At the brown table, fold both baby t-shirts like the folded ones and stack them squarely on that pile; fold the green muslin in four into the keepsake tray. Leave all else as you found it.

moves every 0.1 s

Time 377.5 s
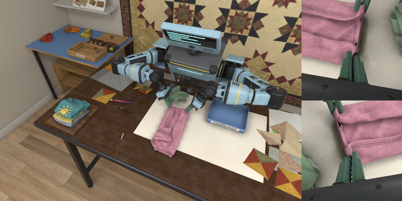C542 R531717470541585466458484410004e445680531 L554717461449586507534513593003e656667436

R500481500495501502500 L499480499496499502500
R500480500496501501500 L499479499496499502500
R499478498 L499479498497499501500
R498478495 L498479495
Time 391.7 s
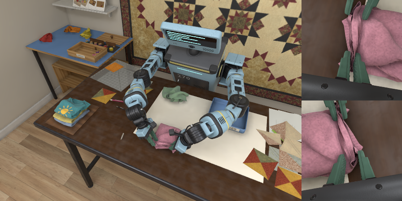C542 R506724406546586478460498408022e486681495 L528723398455586524539495592008e612680433

R500505500
R499505500500500500495
R500505500
R500505500500500501496
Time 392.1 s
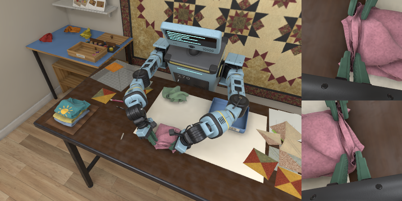C542 R506724407546586478460498408014e485681495 L528723398455586524539495592008e612680433

hold
hold
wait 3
R500504500500501500493
R500504501500501500493
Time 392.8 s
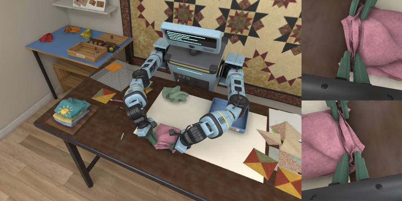C542 R507724407546586478460498408007e484682496 L528723398455586524539495592008e612680433

R500505501
hold
hold
hold
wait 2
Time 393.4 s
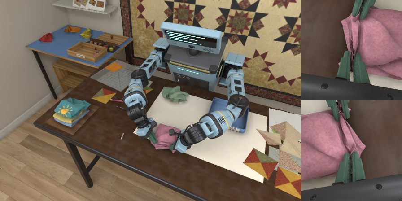C542 R507724407546586477460497409005e483682496 L528723398455586524539495592008e612680433

R500500500502501500507
R499496499503503500519
R499493498504506499500
R498492498505509498511
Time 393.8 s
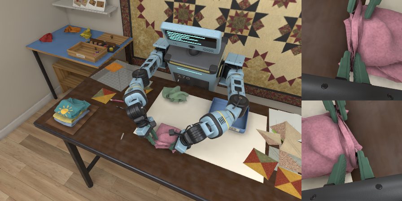C542 R506721407545586478454502411031e485680496 L528723398455586524539495592008e612680433

R498494498506511497500
R497497498507513496500
R497500499508513496500
R498503499507511497500
